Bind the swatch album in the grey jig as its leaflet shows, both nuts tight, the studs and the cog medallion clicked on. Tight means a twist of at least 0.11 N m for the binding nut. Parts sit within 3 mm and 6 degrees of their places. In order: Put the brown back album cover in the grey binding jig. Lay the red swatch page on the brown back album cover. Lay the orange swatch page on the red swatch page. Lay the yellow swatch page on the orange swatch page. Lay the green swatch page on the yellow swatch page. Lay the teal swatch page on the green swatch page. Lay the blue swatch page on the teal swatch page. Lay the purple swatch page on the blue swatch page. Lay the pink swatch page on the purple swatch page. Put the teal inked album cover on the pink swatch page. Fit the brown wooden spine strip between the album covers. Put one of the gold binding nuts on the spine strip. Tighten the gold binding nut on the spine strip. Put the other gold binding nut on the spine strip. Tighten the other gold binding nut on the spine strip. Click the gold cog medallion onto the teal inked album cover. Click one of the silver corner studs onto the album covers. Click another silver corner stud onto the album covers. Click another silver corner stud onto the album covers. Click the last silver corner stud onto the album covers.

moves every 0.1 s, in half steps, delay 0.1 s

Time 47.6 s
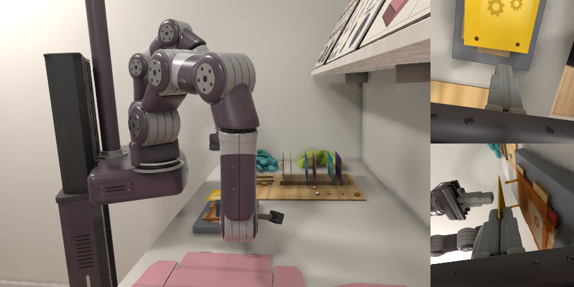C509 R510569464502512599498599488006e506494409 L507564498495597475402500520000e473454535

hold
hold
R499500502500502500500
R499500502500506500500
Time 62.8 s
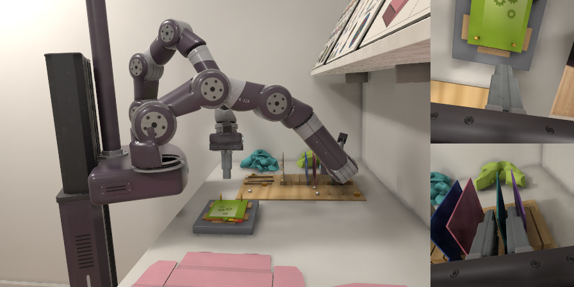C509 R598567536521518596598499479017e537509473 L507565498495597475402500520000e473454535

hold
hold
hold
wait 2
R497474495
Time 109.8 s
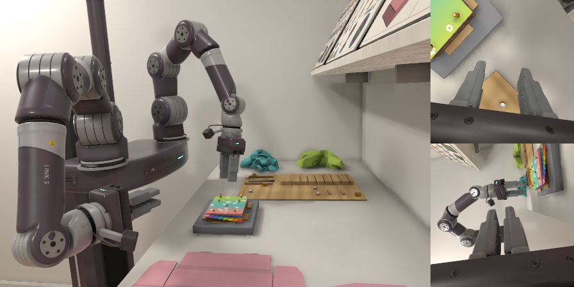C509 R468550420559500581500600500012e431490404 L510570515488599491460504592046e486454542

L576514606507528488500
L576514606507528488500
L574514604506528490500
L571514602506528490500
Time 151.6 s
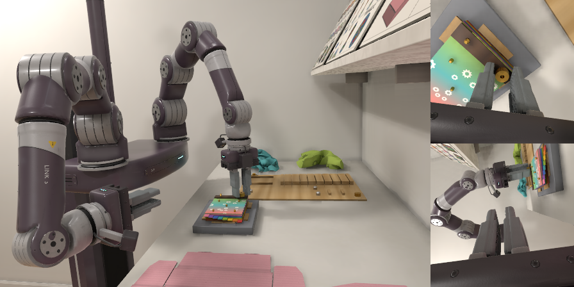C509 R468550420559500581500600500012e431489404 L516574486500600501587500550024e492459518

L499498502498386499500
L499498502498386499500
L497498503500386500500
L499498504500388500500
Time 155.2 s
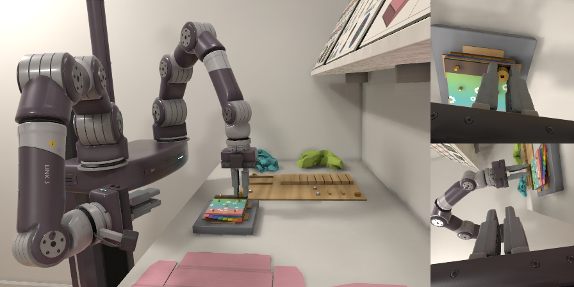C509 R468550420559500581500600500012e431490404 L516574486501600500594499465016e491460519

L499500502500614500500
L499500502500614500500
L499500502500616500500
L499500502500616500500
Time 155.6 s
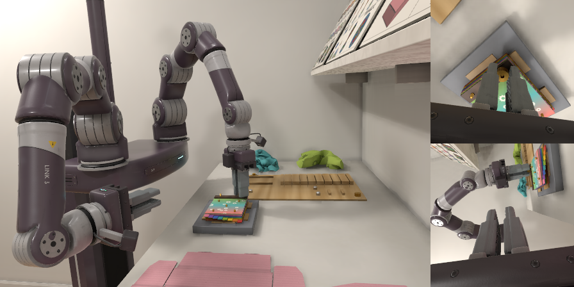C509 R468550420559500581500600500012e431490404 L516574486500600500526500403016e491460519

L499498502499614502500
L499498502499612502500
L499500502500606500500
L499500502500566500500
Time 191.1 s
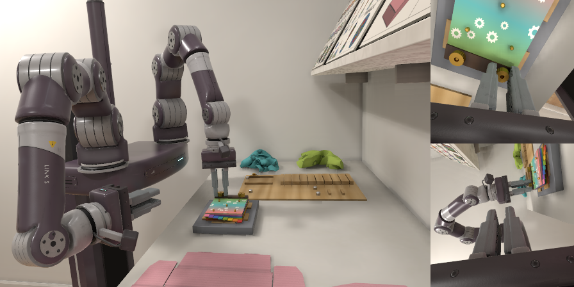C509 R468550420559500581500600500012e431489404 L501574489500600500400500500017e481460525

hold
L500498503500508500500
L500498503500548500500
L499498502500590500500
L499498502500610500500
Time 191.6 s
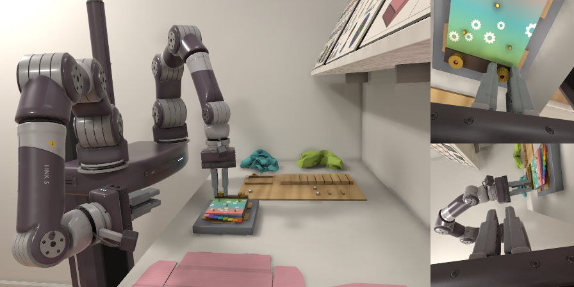C509 R468550420559500581500600500012e431490404 L501574489500600500401500515017e481460525

L500498503499614502500
L500500503499614502500
L500500503500614500500
L502498501500612500500
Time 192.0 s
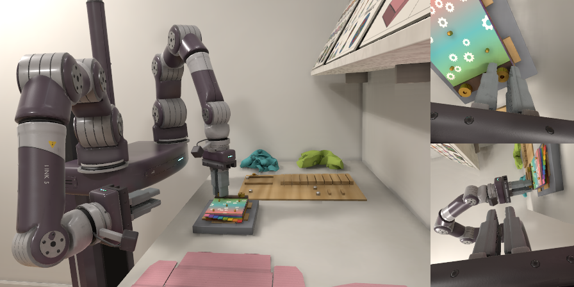C509 R468550420559500581500600500012e431489404 L501574489500600500444500583017e481460525

L502498501500614500500
L502500501500614500500
L502500501500614500500
L502498501500614500500
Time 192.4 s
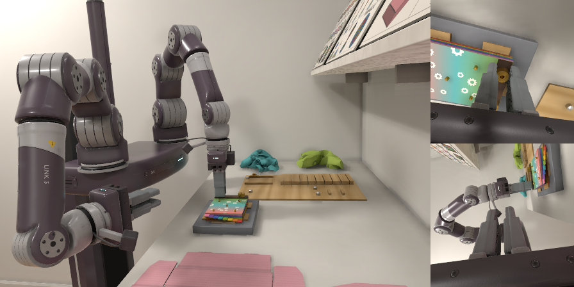C509 R468550420559500581500600500012e431489404 L501574489500600500525500597017e481460525

L502498501500612500500
L502498501500614500500
L500500500500616500500
L500500500500614500500
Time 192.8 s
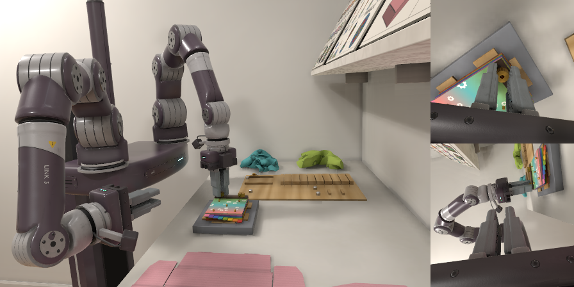C509 R468550420559500581500600500012e431490404 L501574489500600500589500545017e481460525

L502498501499614502500
L502498501499614502500
L499500502500614500500
L499500502498614499500
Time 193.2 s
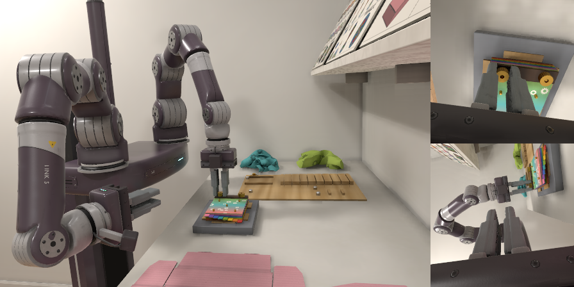C509 R468550420559500581500600500012e431490404 L501574489500600500589500454017e481460524

L499498502499614502500
L500498503499612502500
L500500503500614500500
L499500502500614500500
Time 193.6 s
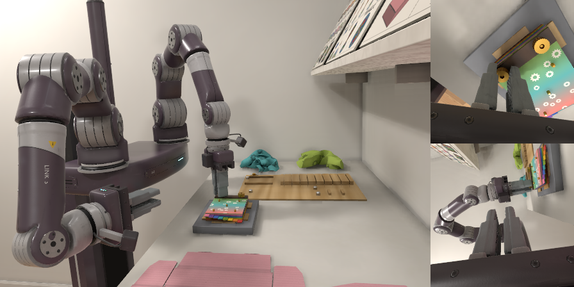C509 R468550420559500581500600500012e431490404 L501574489500600500524500403017e481460524

L499498502500614500500
L499498502499616502500
L500498503499608502500
L500498503500568500500
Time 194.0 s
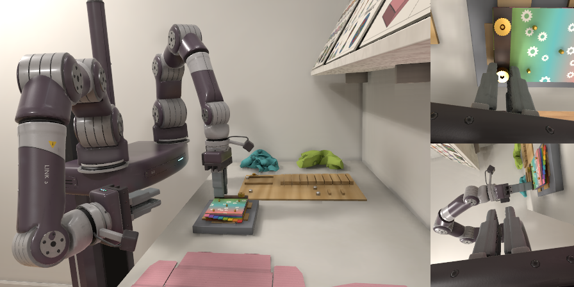C509 R468550420559500581500600500012e431490404 L501574489500600500444500417017e481460524

hold
hold
hold
L499498502500500500515
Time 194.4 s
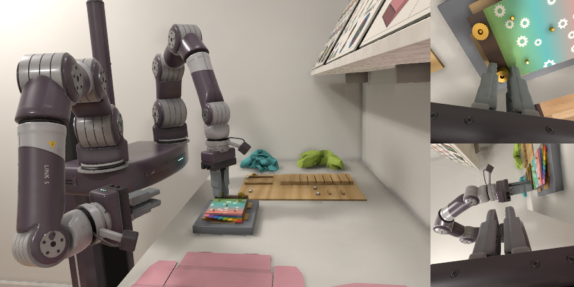C509 R468550420559500581500600500012e431489404 L501574489500600500429500430017e481460524

L499498502500500500507
hold
hold
L500500503500474500500
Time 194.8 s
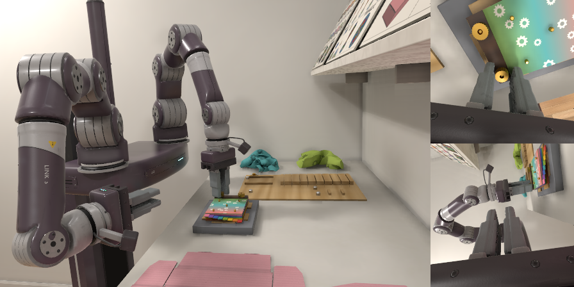C509 R468550420559500581500600500012e431489404 L501574489500600500429500430024e481460524

L500500503500430500500
L499498502500398500500
L499498502500388500500
L500498503500386497500
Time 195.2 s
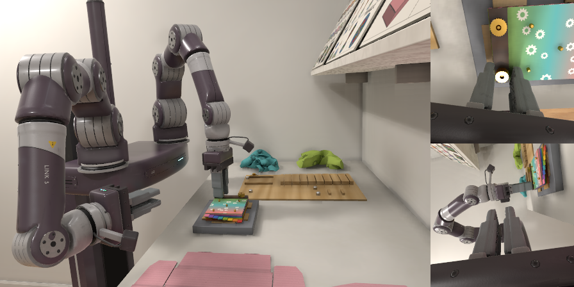C509 R468550420559500581500600500012e431489404 L501574489500600500466500406024e481460524

L500498503501388498500
L499498502500388500500
L499500502500386500500
L499500502500386500500
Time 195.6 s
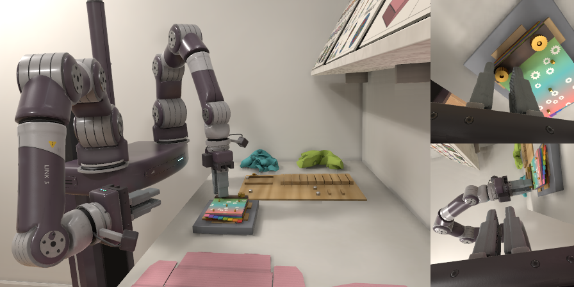C509 R468550420559500581500600500012e431490404 L501574489500600500547500412024e481460524

L499498502501386498500
L500498503501386498500
L500498503500386500500
L500500503500386500500
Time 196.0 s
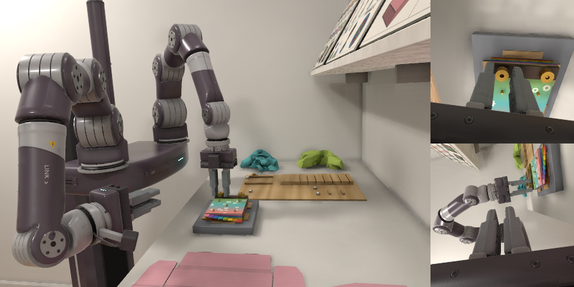C509 R468550420559500581500600500012e431489404 L501574489500600500597500477024e481460524

L499498502500386500500
L499498502501388498500
L499498502501386498500
L499500502498386499500
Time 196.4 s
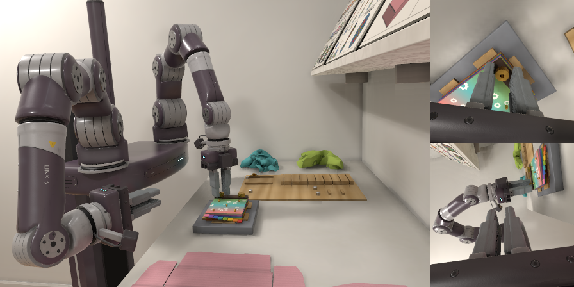C509 R468550420559500581500600500012e431490404 L501574489500600501576500566024e481460524

L499500502498386499500
L499498504500386500500
L500498503500384500500
L499498502500386500500
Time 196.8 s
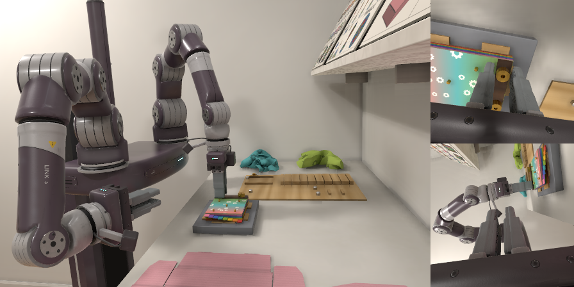C509 R468550420559500581500600500012e431489404 L501574489500600500511500599024e481459524

L499498502500386500500
L499498502501386498500
L500500503500386497500
L500500503500386497500
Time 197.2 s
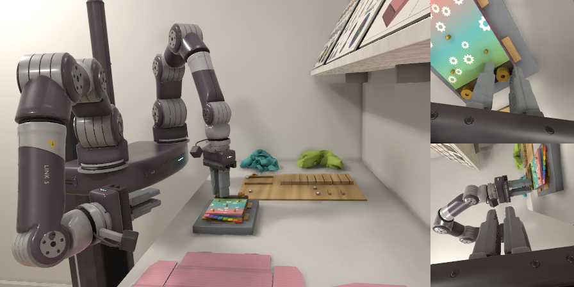C509 R468550420559500581500600500012e431489404 L501574489500600500425499566024e481459524

L499498502500386500500
L499498502500412500500
L499498502498456499500
L499498502498490499476
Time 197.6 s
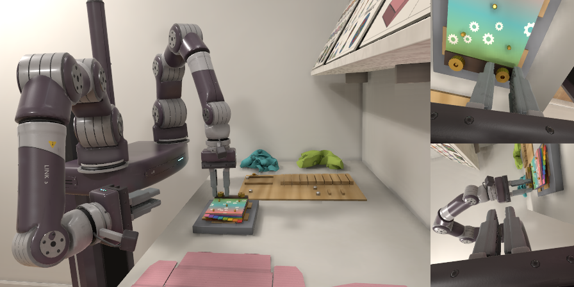C509 R468550420559500581500600500012e431489404 L501574489500600500400499505024e482459524

L500498503500500500500
hold
L500500503
L500500503500526500500
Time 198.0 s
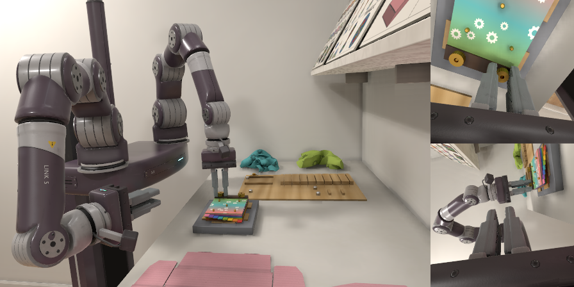C509 R468550420559500581500600500012e431489404 L501574489500600500400500501017e481459524

L500500503500570500500
L500500503500602500500
L500500503500616500500
L500500503499616502500
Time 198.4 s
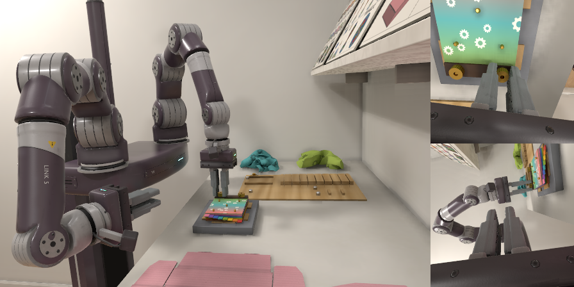C509 R468550420559500581500600500012e431489404 L501574489500600500410500543017e481459524

L500500503499614502500
L502500501500614500500
L502500501500616500500
L502500501500616500500
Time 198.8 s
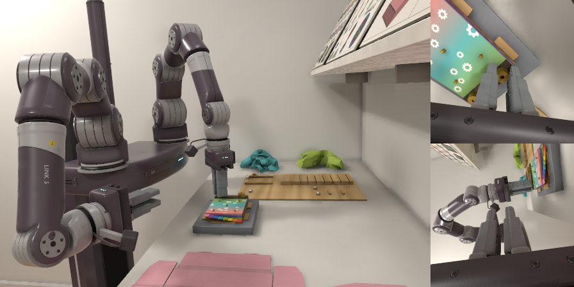C509 R468550420559500581500600500012e431489404 L501574489500600500482500598017e481459524

L502500501500616500500
L502500501500616500500
L502500501500614500500
L502500501500614500500
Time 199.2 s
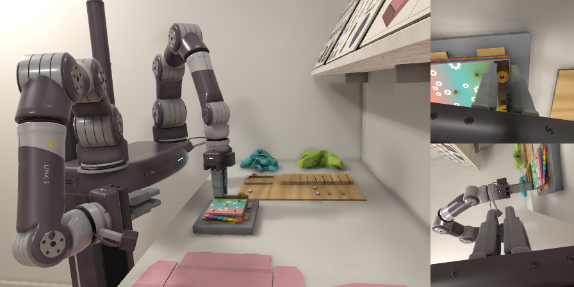C509 R468550420559500581500600500012e431490404 L501574489500600500563500578017e481459524

L502500501500614500500
L500500500499614502500
L500500500499616502500
L500500500500616500500
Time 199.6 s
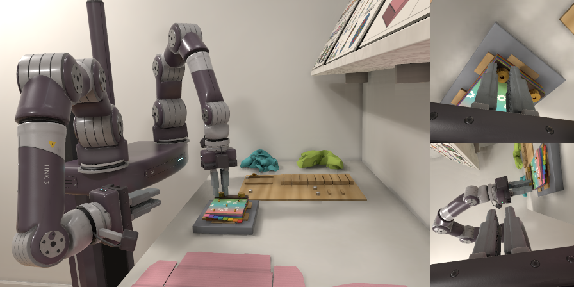C509 R468550420559500581500600500012e431490404 L501574489500600500599500516017e481459524

L500500500500614500500
L500500500499612502500
L500500500499614502500
L500500500499616502500
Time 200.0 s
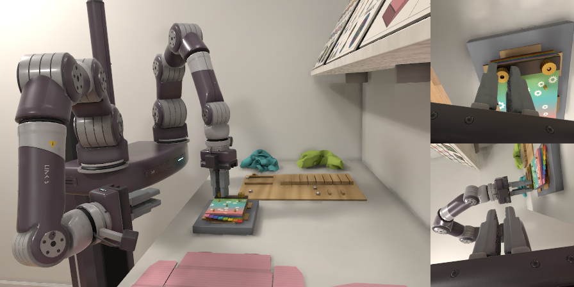C509 R468550420559500581500600500012e431490404 L501574489500600500577500437017e482459523

L499500502500616500500
L499500502499614502500
L499500502499614502500
L500500503499612502500
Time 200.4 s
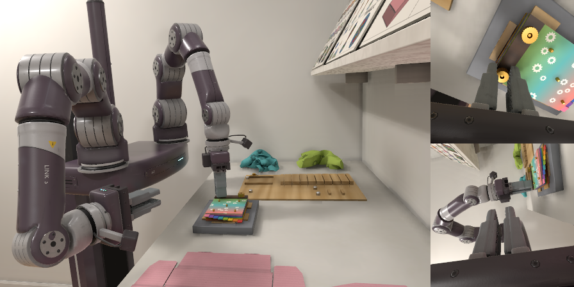C509 R468550420559500581500600500012e431490404 L501574489500600500503500400017e482459523

L500500503497614500500
L500500503497588500500
L500498503500546500500
hold
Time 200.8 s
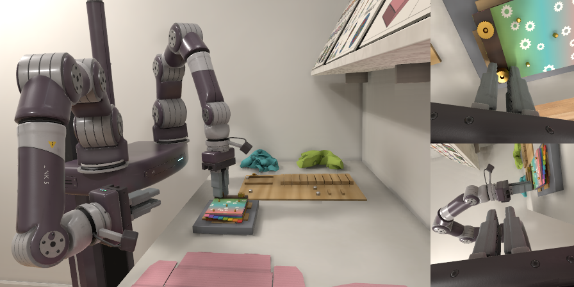C509 R468550420559500581500600500012e431489404 L501574489500600500430500429017e482459523

hold
hold
L499498502500498500515
L499498502500500500507
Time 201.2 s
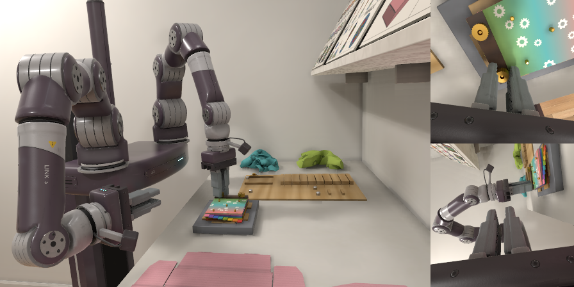C509 R468550420559500581500600500012e431489404 L501574489500600500429500430017e482459523

hold
hold
hold
hold
L500500503498474499500
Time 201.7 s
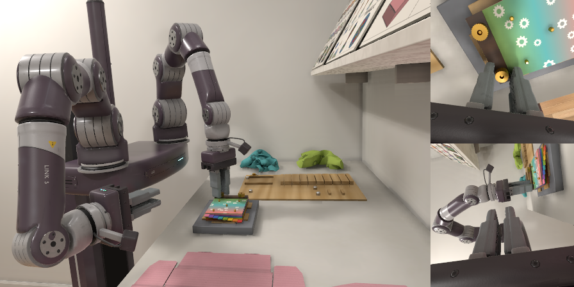C509 R468550420559500581500600500012e431489404 L501574489500600500428500430024e482459523

L500500503498428499500
L499498502500398500500
L497498503500388500500
L499498502501386498500
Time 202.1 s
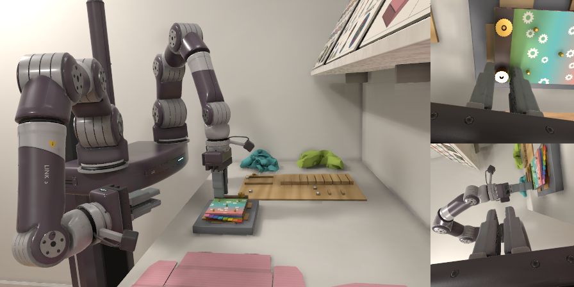C509 R468550420559500581500600500012e431489404 L501574489500600500486500401024e482459523

L500500503501388498500
L500500503500386500500
L499498502500386500500
L499498502500384500500
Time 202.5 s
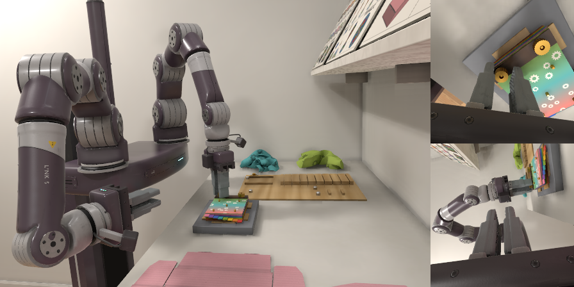C509 R468550420559500581500600500012e431489404 L501574489500600500565500424024e482459523

L499498502500386500500
L500498503500388500500
L500498503500388500500
L499500502501384498500
